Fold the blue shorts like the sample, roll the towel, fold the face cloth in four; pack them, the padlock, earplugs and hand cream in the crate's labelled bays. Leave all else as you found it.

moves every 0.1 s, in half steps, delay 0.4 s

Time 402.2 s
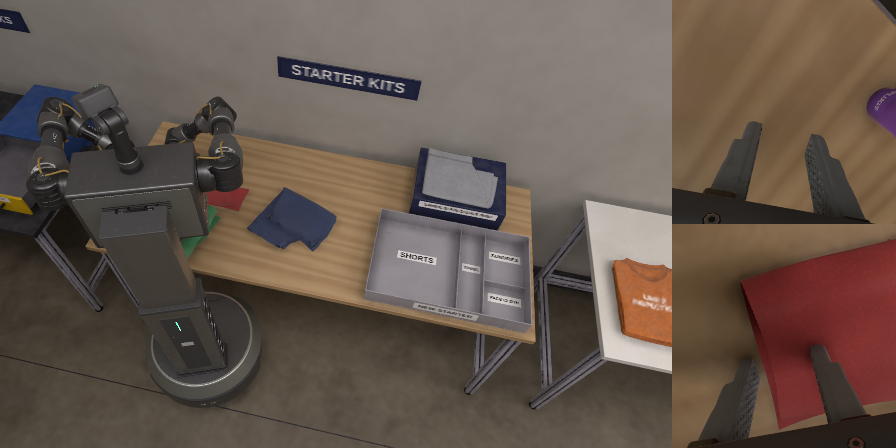C553 R356913598504600500598496479042e400805604 L308895574496598518483482597036e263793581

hold
R500506498498500500496
R502506498
R504508497500500500491
R506506497
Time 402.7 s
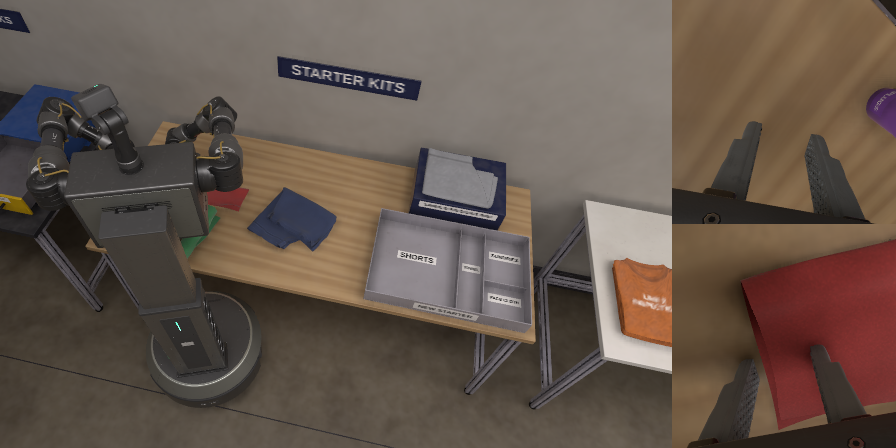C553 R356913598504600500598496479042e401805604 L308895574496598518483482597036e263793581

R506506497500498498494
R506508497
R504508499498500500496
R506508497
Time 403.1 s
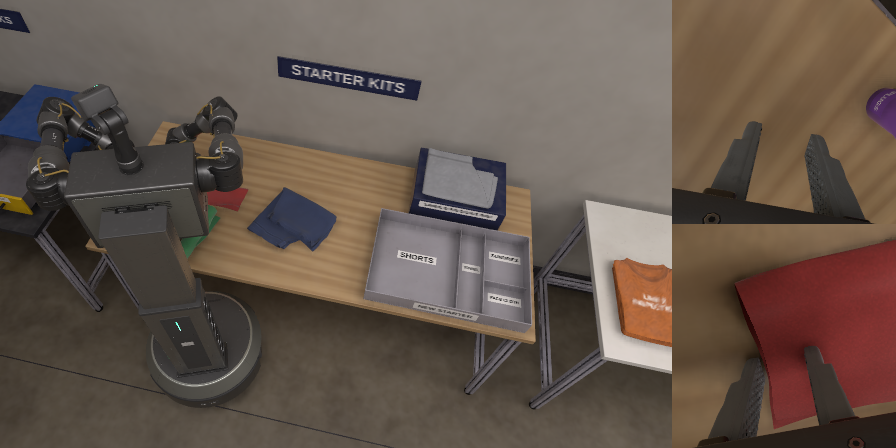C553 R357913598504600500598496479033e401805604 L308895574496598518483482597036e263793581

R506506497500500500495
R508506497500500498500
R506508499498500498495
R506508499
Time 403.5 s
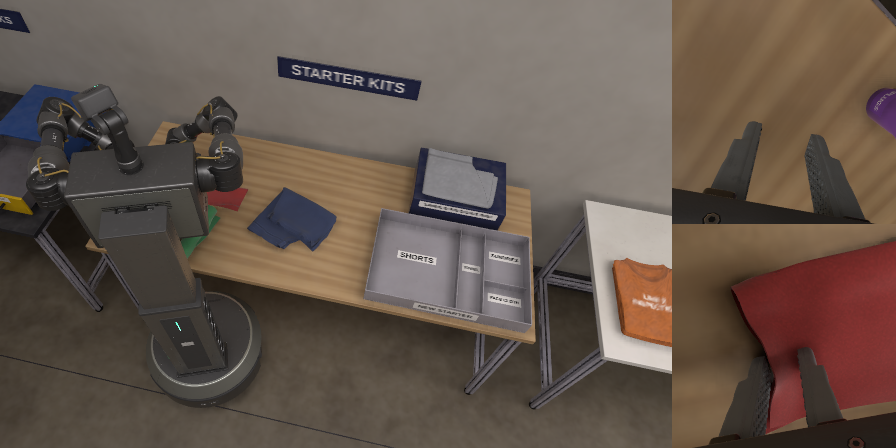C553 R358913598505600499598495479023e401805604 L308895574496598518483482597036e263793581

R506506499500500500496
R508506497
R506508497500500500495
R506508497498500498495
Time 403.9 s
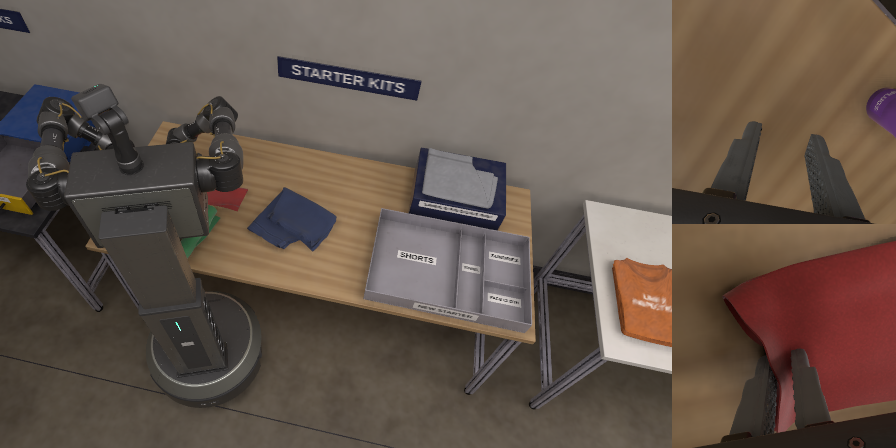C553 R359913598506600499598494479013e401805604 L308895574496598518483482597036e263793581

R508508497
hold
R506506499
R504506499500500500490
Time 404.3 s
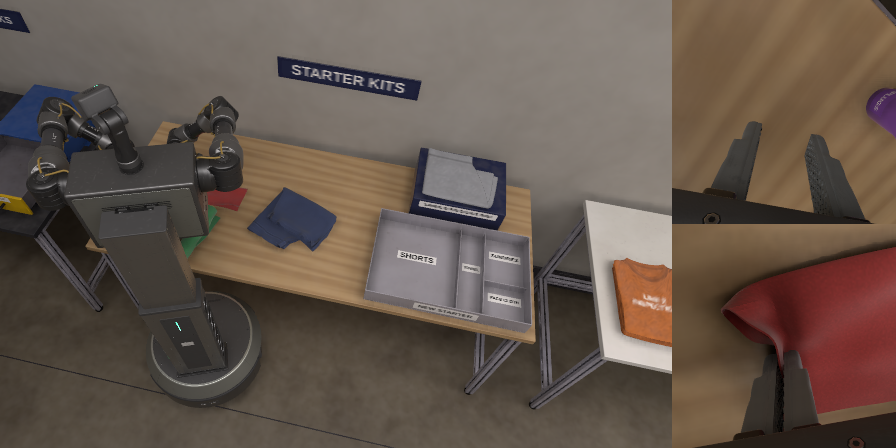C553 R360913597506600499598494479003e402805604 L308895574496598518483482597036e263793581

hold
R504508499
hold
hold
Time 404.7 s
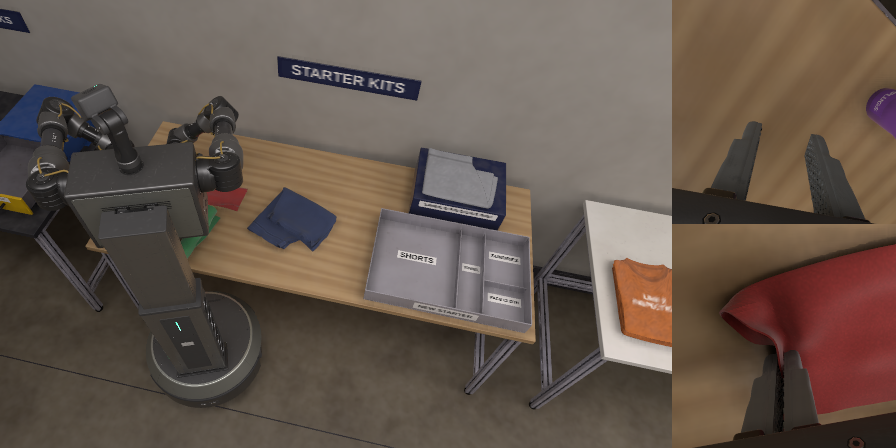C553 R360913597507600499598493479003e402805604 L308895574496598518483482597036e263793581

R508486499501500510500
R514472498503500523500
R516458498504500529500
R515458496504500529500
R508470497504500519500
hold
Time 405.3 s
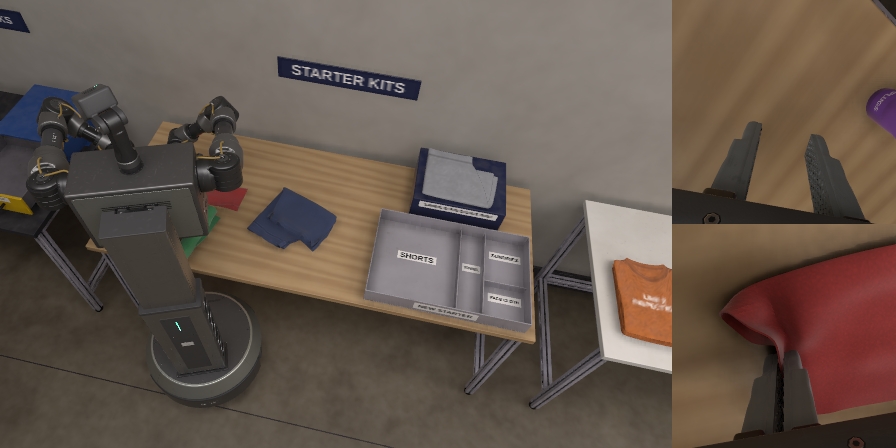C553 R361912597505600500598495479003e404805605 L308895574497598518483482597036e263793581

hold
hold
hold
R502500500
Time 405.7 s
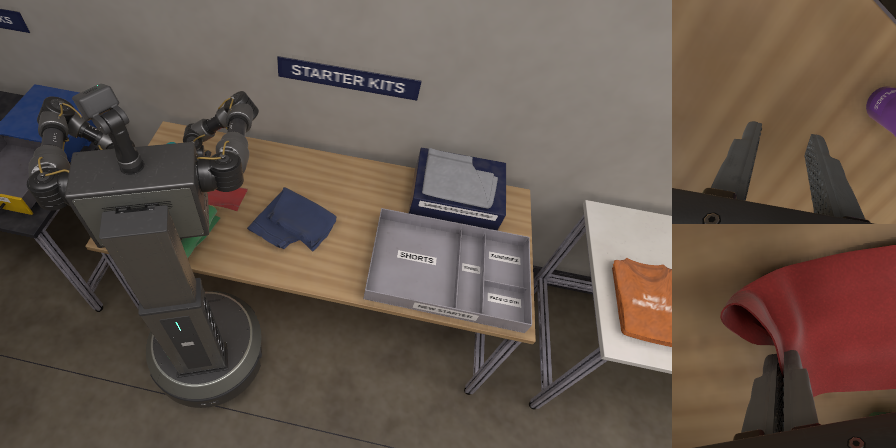C553 R364905597486599503597514479003e422801607 L308895574496598518483482597036e263793581

R502498500500500502500
R508482499502498512500
R514464498505498523500
R521454497506500529500
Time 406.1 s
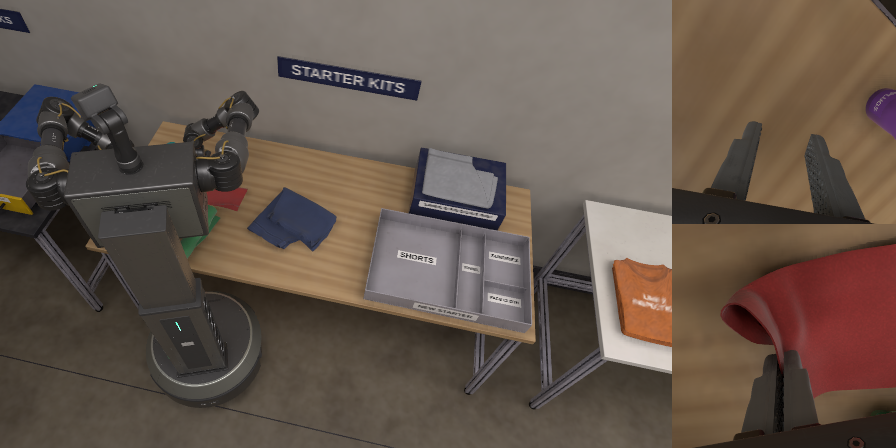C553 R363905597487599503597514479003e422801607 L308895574496598518483482597036e263793581

R523454493506500529500
R529460492506500531500
R538466491506500531500e622504460
R544472490506500529500
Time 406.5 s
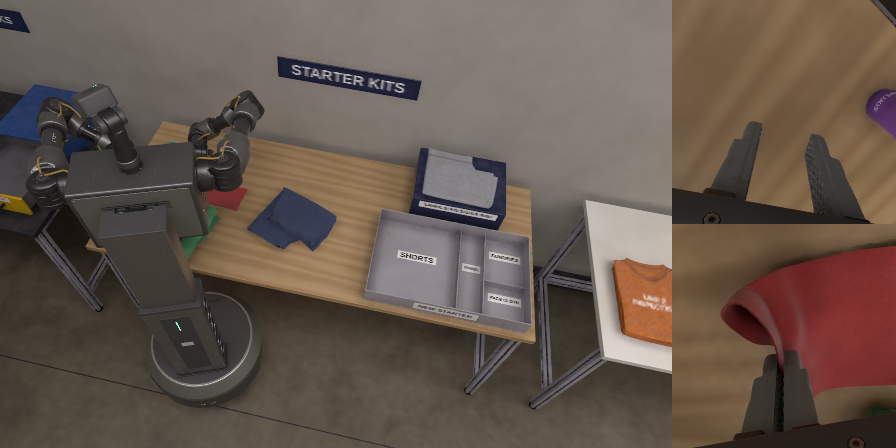C553 R365900597477597505595524481003e435799606 L307895574497598517483482597036e263793581

R546474490506500529500
R546484488504500529500
R548496488504500527500
R548502490506500527500
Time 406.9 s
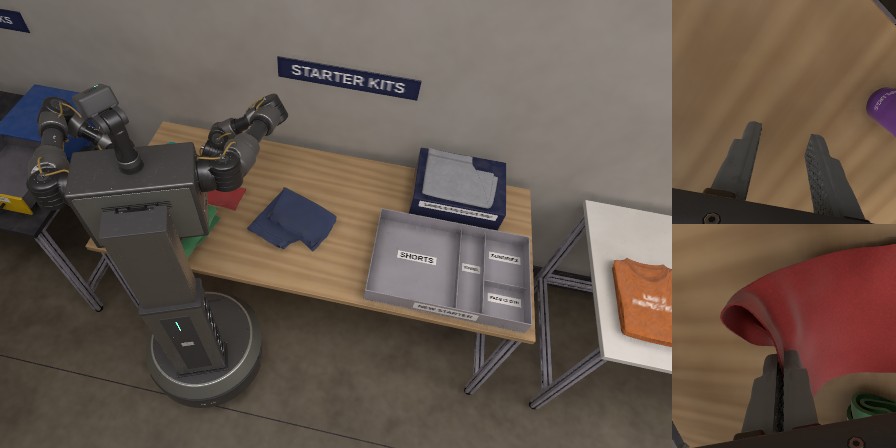C553 R371893595460591508589541482003e452799601 L308895574496598518483482597036e263793581

R548506490507500525500
R548516490505500521500
R548526490504500517500
R546532490502500516500
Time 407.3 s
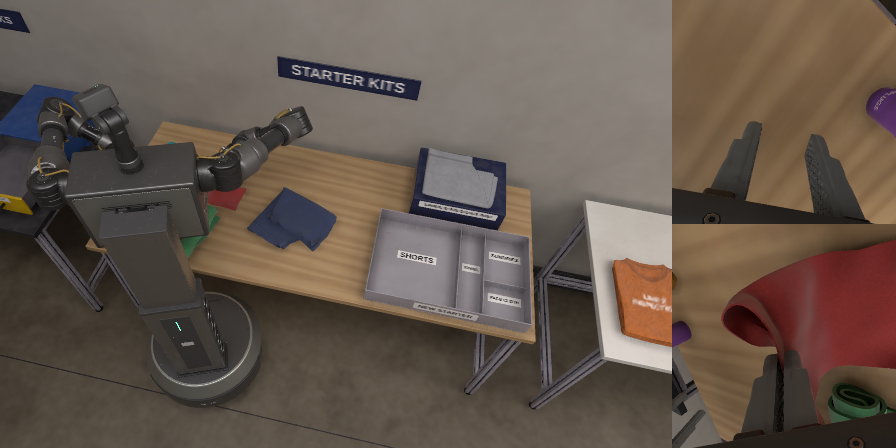C553 R381889593442580512579560484003e480804585 L308895574496598518483482597036e263793581

R542532491502500514500
R527522494
R511508495501500504500
hold
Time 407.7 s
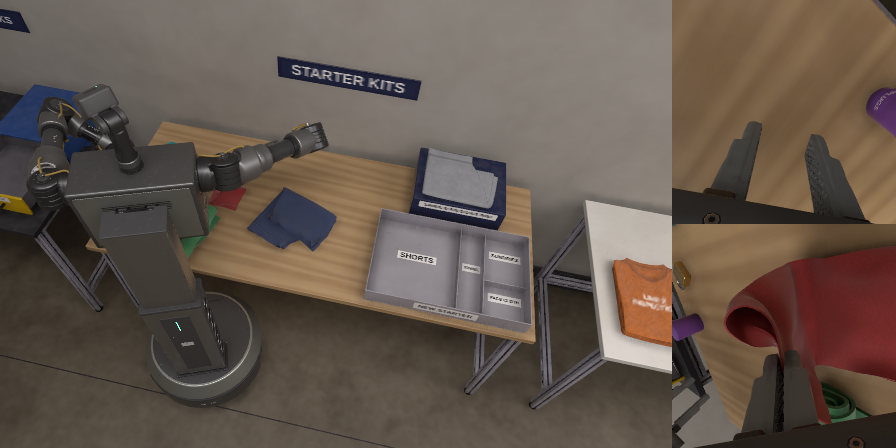C553 R390892591432572514571570486003e489807575 L308895574496598518483482597036e263793581

hold
hold
hold
R517526496500502500500e498508498
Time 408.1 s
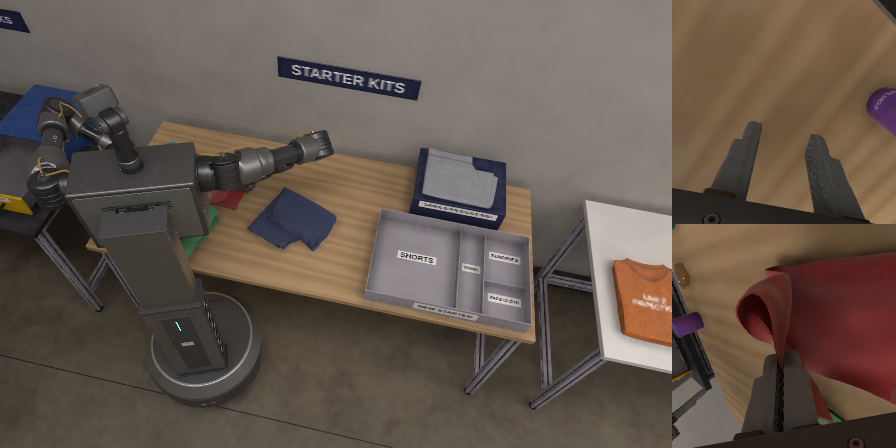C553 R396897590427567515566574487003e493809569 L308895574496598518483482597036e263793581

R533552492e499516494
R538562491
R527552494
R515530496
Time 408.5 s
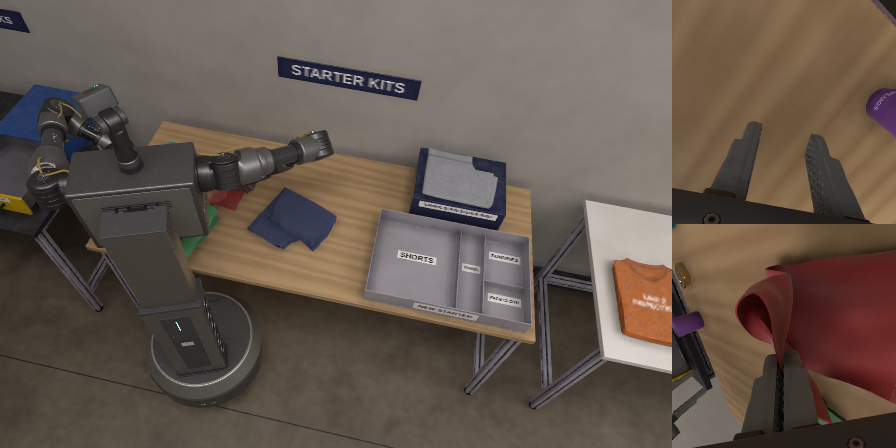C553 R396897590427567515565574487003e493809569 L308895574496598518483482597036e263793581

hold
hold
hold
R500500500
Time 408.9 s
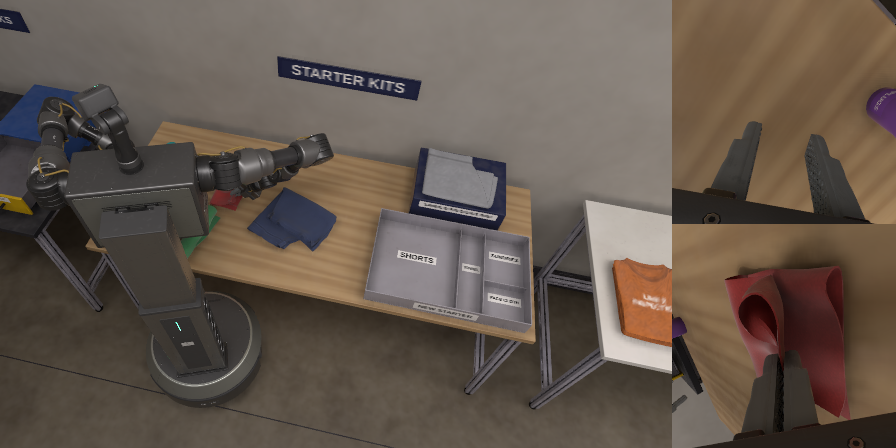C553 R403908589427567515565574486003e492814567 L308895574496598518483482597036e263793581

R500500500500500500519
R498498500
R494494501
R492492501
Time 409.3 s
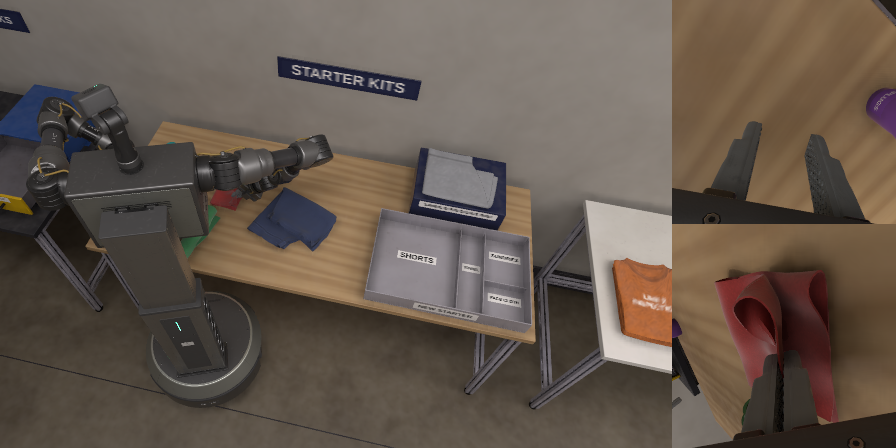C553 R403909589427567516566574486003e493814567 L308895574496598518483482597036e263793581

R494492501498500500511
R508494497497500494500
R525496495496500485500
R531494494497500479500
R527490494495500477504
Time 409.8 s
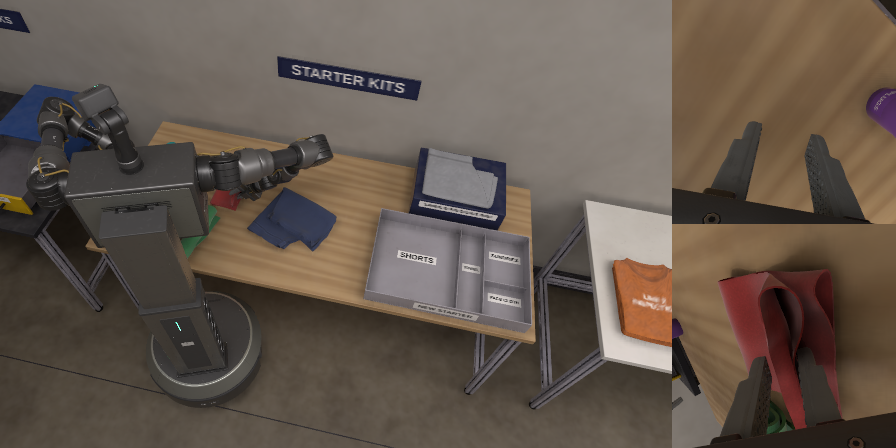C553 R402908589427567515566574486029e492813568 L308895574496598518483482597036e263793581

R525488495495500475500
R523488495495500475503
R504478499494500473500
R484466500492500469503
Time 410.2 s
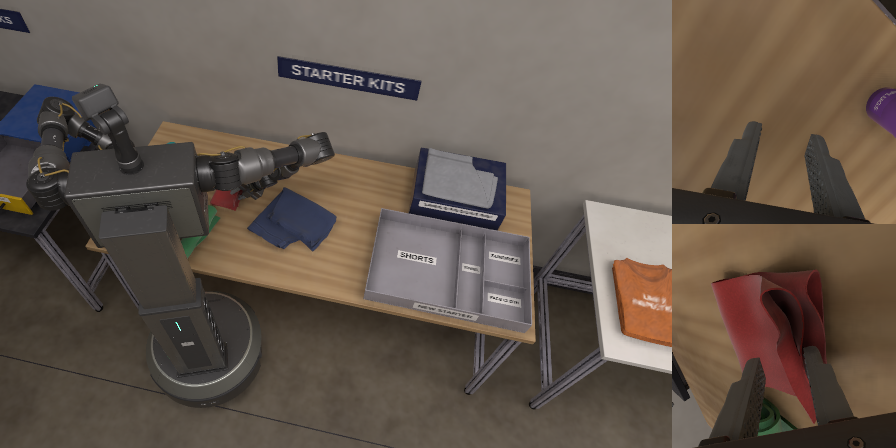C553 R406906588435575514573567484036e494809568 L308895574496598518483482597036e263793581

R471458506492498467500
R469458508493498465503e419456594
R456472512491500462500
R440490514491500460503
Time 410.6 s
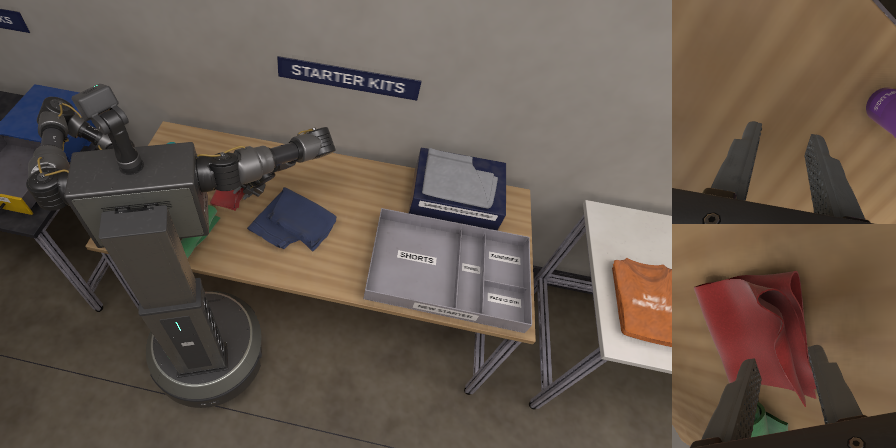C553 R409903587449585511584552482042e492803573 L308895574496598518483482597036e263793581

R427502516491500460500
R427504516493500461500
R450502510496500473500
R477498503498500488500
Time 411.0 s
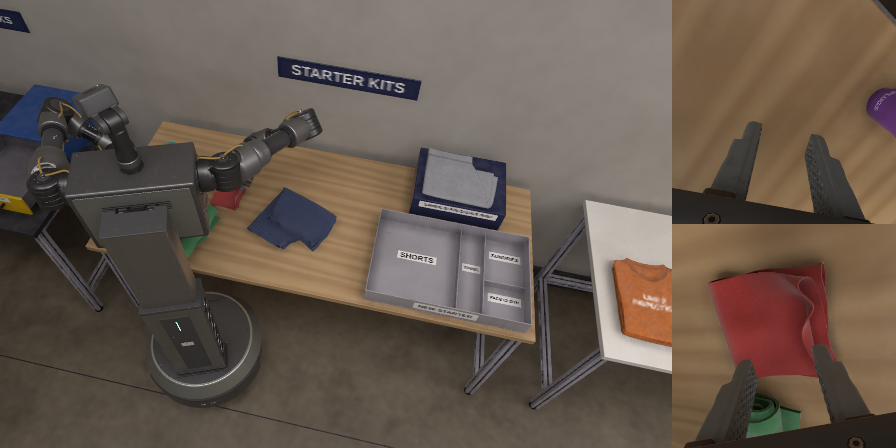C553 R402896589472596506594529480048e470796593 L308895574496598518483482597036e263793581

hold
R504500499
hold
R488516502499500496490
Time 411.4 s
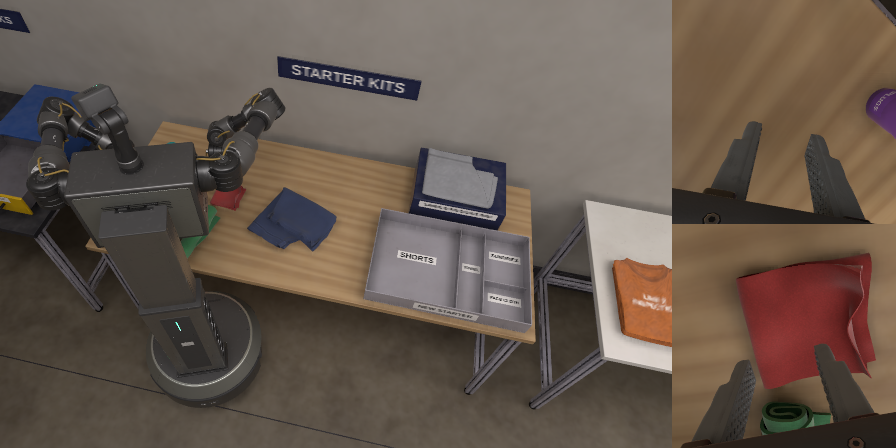C553 R389897592493600502598507479048e444793605 L307895574497598517483482597036e263793581

R464548509496500483500
R458570511495498479500
R473566506496498483500e415546503
R494546503499500492500e458528498
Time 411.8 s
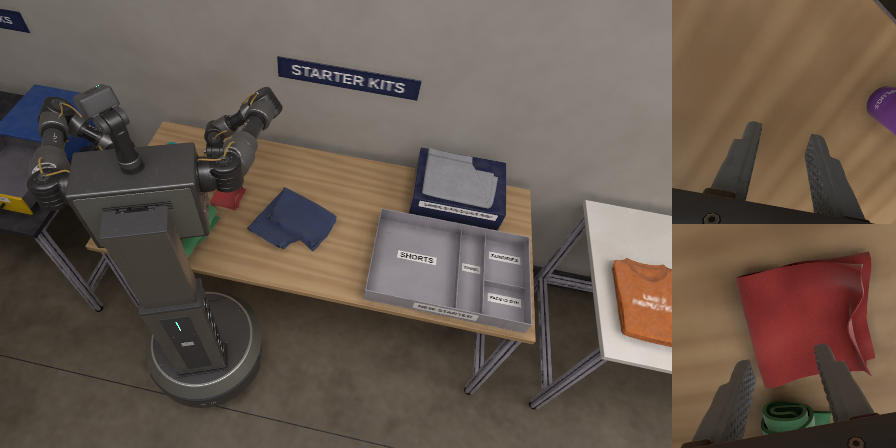C553 R390897591493600501598507479048e443793605 L308895574496598518483482597036e263793581

R502522500e484514498
hold
R500500498
hold
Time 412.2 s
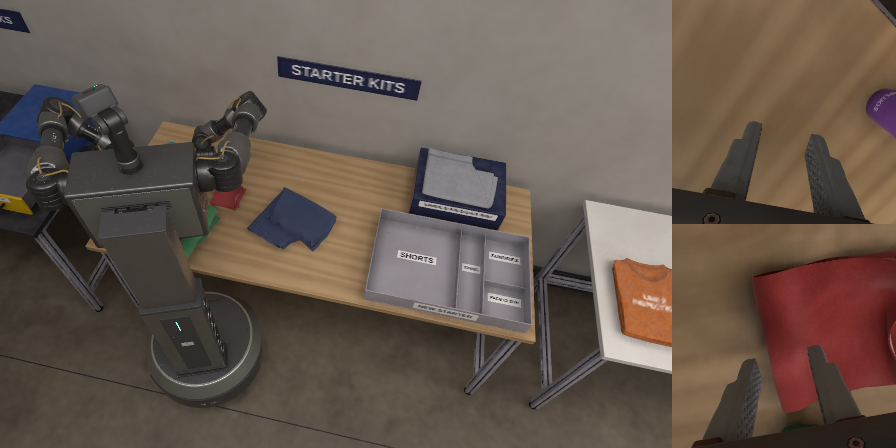C553 R384909593506600498598494480038e426802606 L307895574497598517483482597036e263793581

hold
hold
hold
R502502500
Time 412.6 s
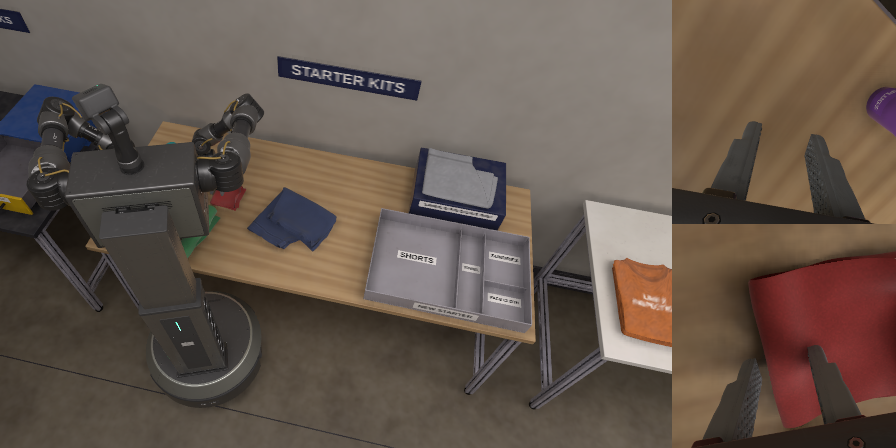C553 R384911593506600499598494480038e426803606 L308895574496598518483482597036e263793581

R500506500
R500508500500500498500
R500506500
R500504500
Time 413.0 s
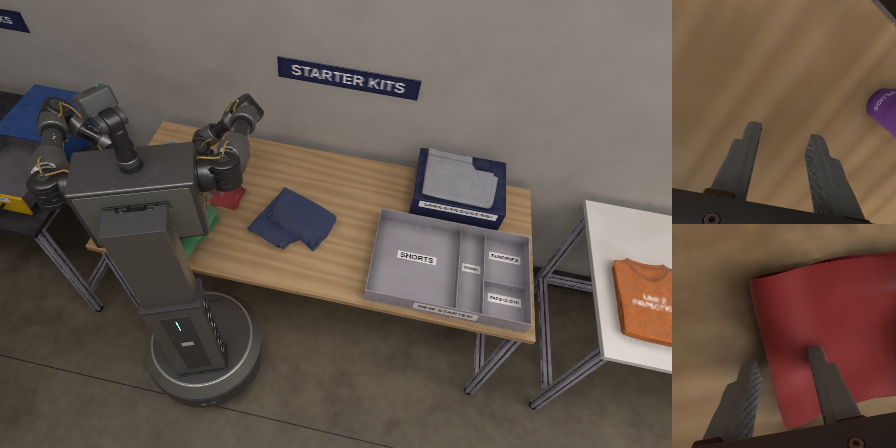C553 R384911593505600499598494480038e426803606 L308895574496598518483482597036e263793581

R500506500
R500506500
R500506500
R500506500
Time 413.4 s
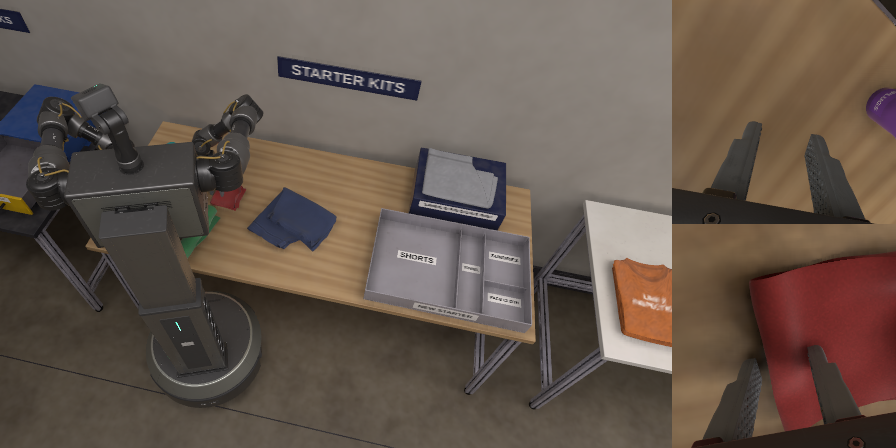C553 R384912593506600499598493480038e425804606 L308895574496598518483482597036e263793581

R502506498
hold
hold
hold
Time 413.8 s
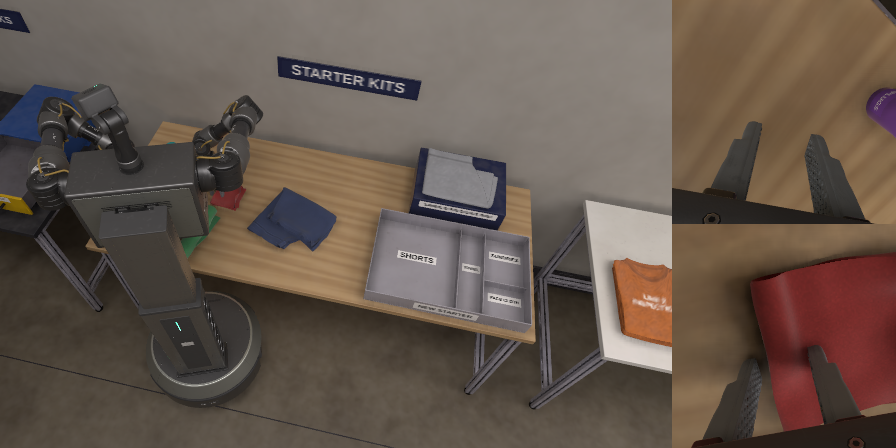C553 R384913593506600499598493479038e425805606 L308895574496598518483482597036e263793581

R502506498500500500496
R504506499
R506506499498500500491
R506506499
R506506499500500500494
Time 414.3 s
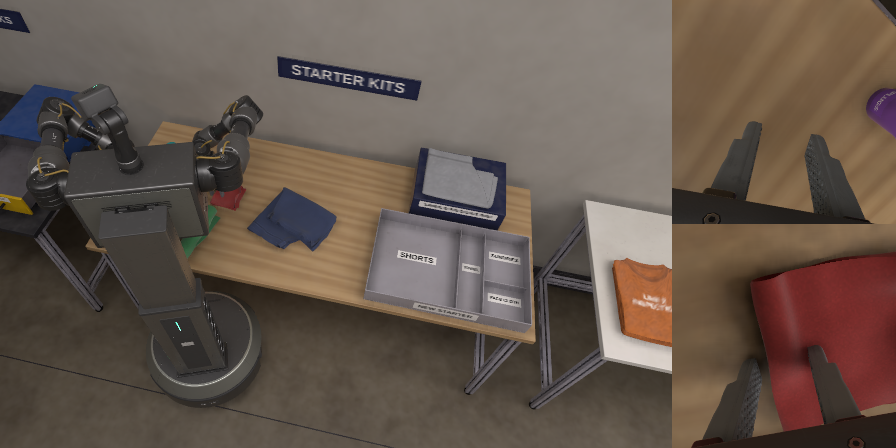C553 R384913593506600499598494479038e425805606 L308895574496598518483482597036e263793581

R508506497500500498500
R506506499500500498496
R506506499
R506506499498500498495
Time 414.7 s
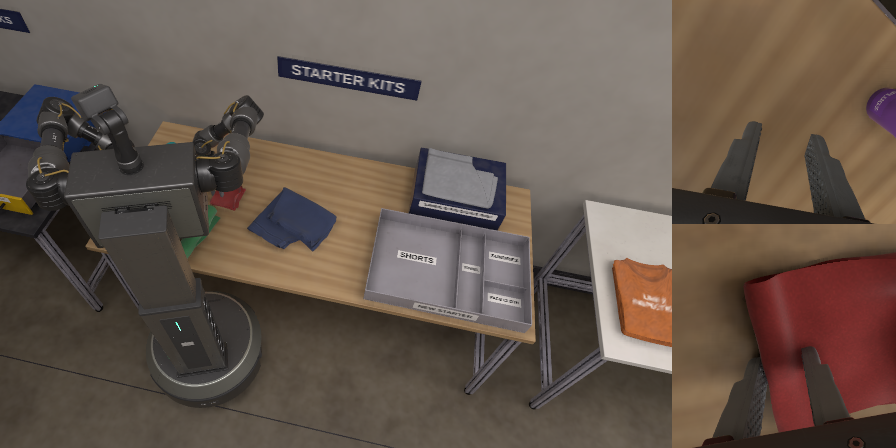C553 R385913593507600498598493479023e426805606 L308895574496598518483482597036e263793581

R508506497
R508506497498500498494
R510504497
R510506499500500498493
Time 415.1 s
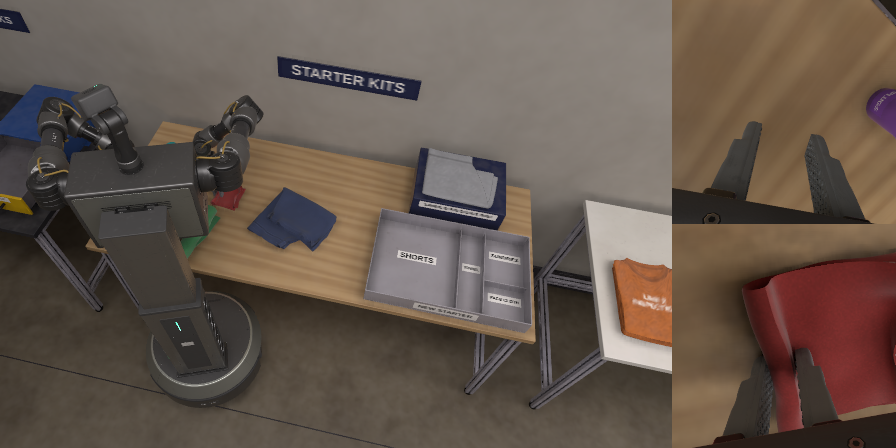C553 R386913593508600499598492479016e425805606 L308895574496598518483482597036e263793581

R510506499500500498493
R508506499500500500494
R506506499500500500494
R504506499500500500495
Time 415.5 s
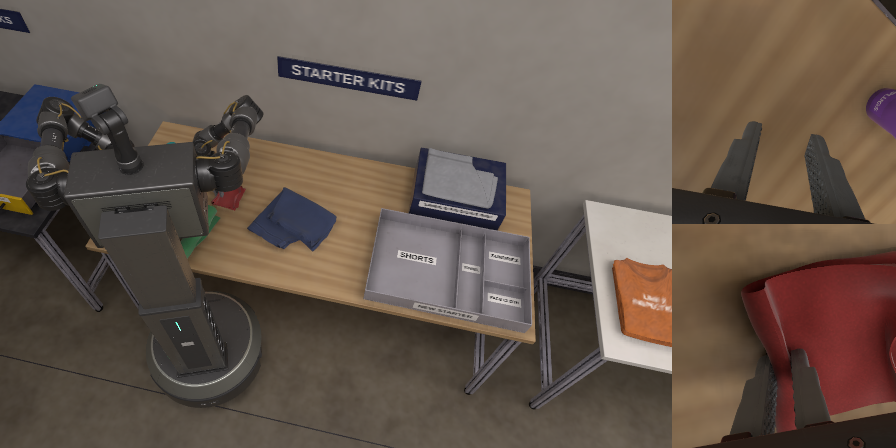C553 R387913592509600498597491479011e426805606 L308895574496598518483482597036e263793581

hold
hold
hold
hold
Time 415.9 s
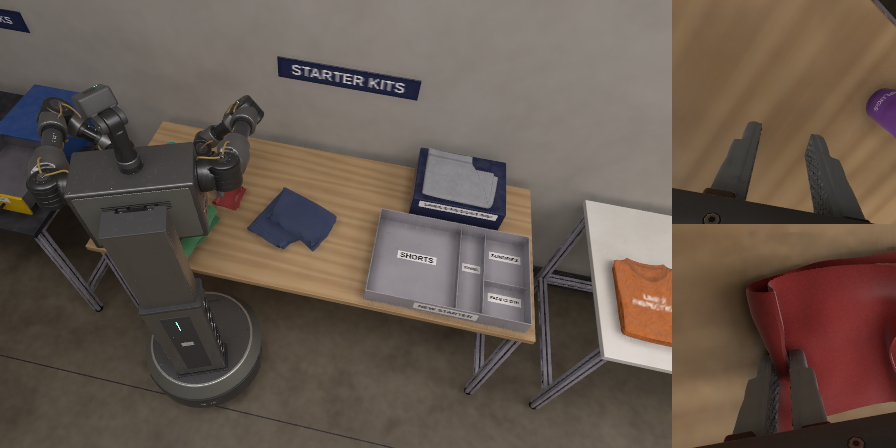C553 R387913592509600498597491479011e426804606 L308895574496598518483482597036e263793581

hold
R508478499499500504500
R515454496501500510500
R519440496502500512500
R517442496502500512500
R508460497
R502484498
hold
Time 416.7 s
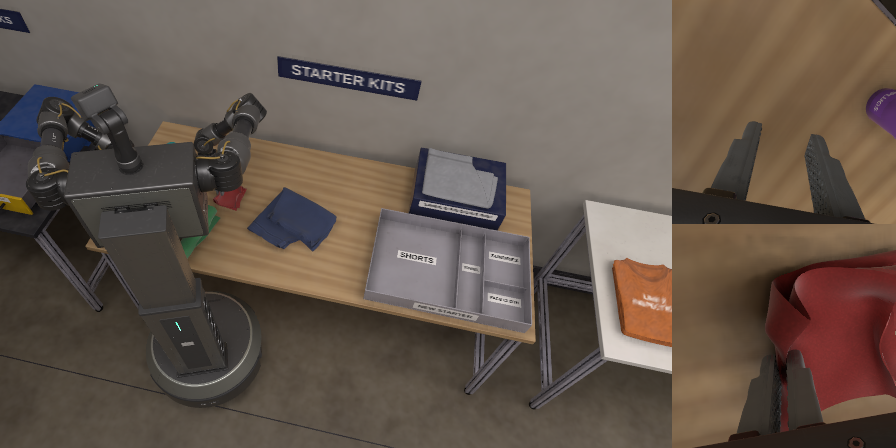C553 R389907592505600499598495479007e434799606 L308895574496598517483482597036e263793581

hold
hold
hold
hold
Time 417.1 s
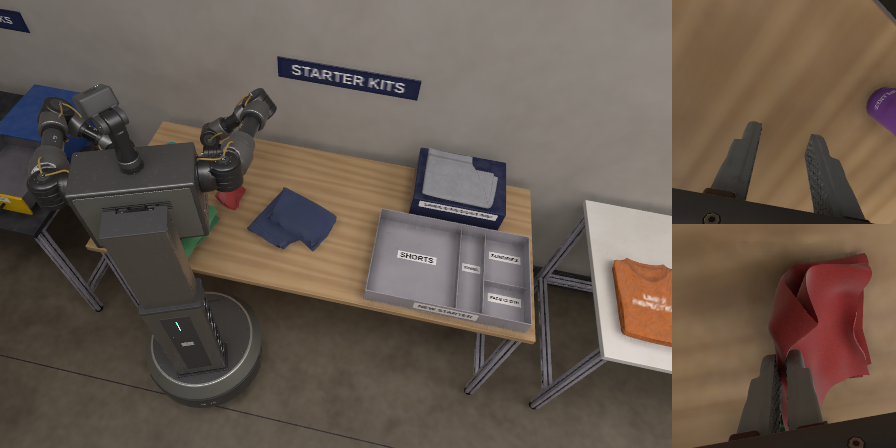C553 R391900591501600500598499479007e438796606 L308895574496598518483482597036e263793581

R510472497
R521444497
R525428497e533438498
R525430495e529438496 Le500500500
